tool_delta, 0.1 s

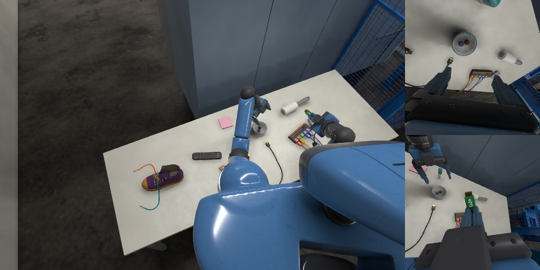R 473 891 581, -7 61 79, 65 -58 50, 6. L 296 1071 715, 49 87 0, 60 -34 73, 94. Base. Camera 1250, -3 87 49, 100 4 0

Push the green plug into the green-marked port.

R501500500500500500494 L500500500 B502497494
